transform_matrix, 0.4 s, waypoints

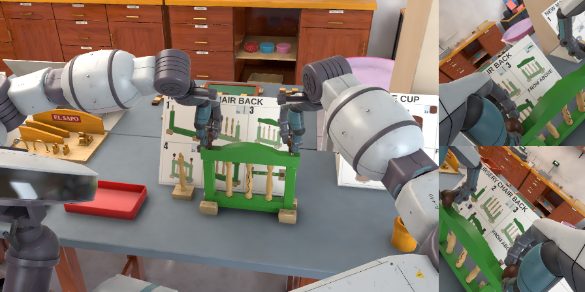R 797 -278 1053, 0 -1 -100, 86 51 0, 22, tips 23 36 153, 33 77 154, 8 79 155. L 763 -51 1049, -1 -1 -100, -100 7 1, 22, tips 22 -36 153, 34 -78 155, 9 -78 154. Camera -158 -426 1634, 80 29 -53, 33 -94 -2
right matrix: -0.506 0.863 0.004 0.797 0.863 0.506 -0.009 -0.278 -0.010 -0.001 -1.000 1.053; gripper: 0.022; thumb: 0.023 0.036 0.153; index: 0.033 0.077 0.154; middle: 0.008 0.079 0.155
left matrix: -0.073 -0.997 -0.007 0.763 -0.997 0.073 -0.010 -0.051 0.011 0.006 -1.000 1.049; gripper: 0.022; thumb: 0.022 -0.036 0.153; index: 0.034 -0.078 0.155; middle: 0.009 -0.078 0.154

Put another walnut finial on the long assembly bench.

right matrix: -0.950 0.313 0.002 0.798 0.313 0.950 -0.002 -0.278 -0.003 -0.001 -1.000 1.054; gripper: 0.007; thumb: 0.023 0.053 0.148; index: 0.033 0.072 0.152; middle: 0.008 0.071 0.151
left matrix: 0.600 -0.800 -0.003 0.763 -0.800 -0.600 -0.005 -0.053 0.002 0.005 -1.000 1.053; gripper: 0.007; thumb: 0.023 -0.054 0.148; index: 0.032 -0.068 0.152; middle: 0.008 -0.071 0.151
